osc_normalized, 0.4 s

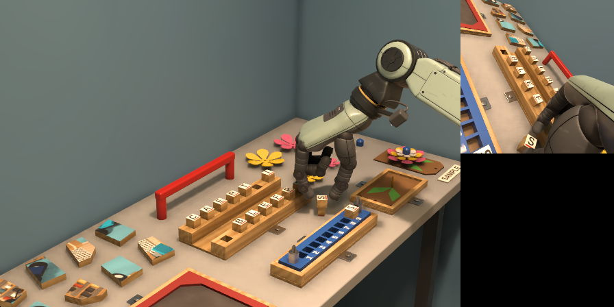R 575 95 49, 0 0 -100, 71 71 0, 12, tips 19 34 148, 21 79 150, 8 52 89, -13 49 79. Camera -258 982 670, 71 -57 -41, -63 -77 0

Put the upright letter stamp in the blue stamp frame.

[0.001, 0.001, -0.054, 0.000, 0.000, 0.000, 0.77, 0.000, 0.000, 0.000, 0.000, 0.000, 0.000, 0.000, 0.000, 0.000, 0.000, 0.000, 0.000]
